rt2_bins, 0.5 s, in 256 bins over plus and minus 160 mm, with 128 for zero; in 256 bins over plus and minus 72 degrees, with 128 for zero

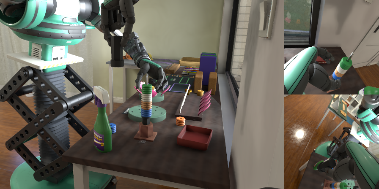R 522 -323 339, -1 -1 -100, -100 5 1, 10, tips 15 30 124, 15 64 125, 6 45 63, -10 43 56, -22 42 51. L 505 -74 169, 6 -79 -61, -100 -7 0, 56, tips 15 -11 125, 24 -81 126, 6 -82 126, -10 -40 66, -22 -39 60. Base. Camera 800 -821 370, -38 88 -28, 92 40 2

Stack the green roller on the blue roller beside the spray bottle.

0 128 128 128 128 128 128 255 128 128 128 128 128 128 128 128 128 128 128 128 128 128 128 138 96 137 127 128 124 106 128 128 128 128 128 128 128 128 128 128 128 128 128 128 128 128 128 128
